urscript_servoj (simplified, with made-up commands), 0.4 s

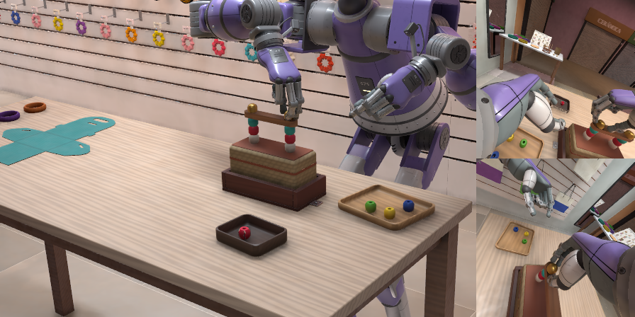R joints 132 16 -82 86 90 -65 13, 544 105 204, 0 -1 -100, 50 86 -1, 28, tips 14 26 124, 24 68 125, 7 68 125, -10 40 63. L joints 47 56 16 125 73 -70 69, 512 260 226, 30 -76 -57, -93 -37 0, 22, tips 15 -21 124, 15 -73 125, 6 -43 74, -10 -40 66. Torso joints 325. Base. Camera 1856 1077 736, -71 -60 -36, -63 77 -5
right: servoj([2.3081, 0.2724, -1.4340, 1.4966, 1.5730, -1.1363, 0.2202])
right: rq_move(181)
right: set_thumb([0.014, 0.026, 0.124])
right: set_index([0.024, 0.068, 0.125])
right: set_middle([0.007, 0.068, 0.125])
right: set_ring([-0.010, 0.040, 0.063])
left: servoj([0.8183, 0.9776, 0.2857, 2.1810, 1.2745, -1.2260, 1.2102])
left: rq_move(197)
left: set_thumb([0.015, -0.021, 0.124])
left: set_index([0.015, -0.073, 0.125])
left: set_middle([0.006, -0.043, 0.074])
left: set_ring([-0.010, -0.040, 0.066])
set_torso([0.325])
set_base([0.000, 0.000, 0.0000])

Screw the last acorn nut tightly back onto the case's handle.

right: servoj([2.2065, 0.1637, -1.2801, 1.1798, 1.8694, -1.3377, -0.6052])
right: rq_move(215)
right: set_thumb([0.015, 0.032, 0.124])
right: set_index([0.024, 0.064, 0.126])
right: set_middle([0.007, 0.062, 0.125])
right: set_ring([-0.010, 0.041, 0.067])
left: servoj([0.8185, 0.9781, 0.2859, 2.1834, 1.2739, -1.2268, 1.2122])
left: set_thumb([0.015, -0.022, 0.124])
left: set_index([0.015, -0.072, 0.125])
left: set_middle([0.006, -0.044, 0.074])
left: set_ring([-0.010, -0.040, 0.065])
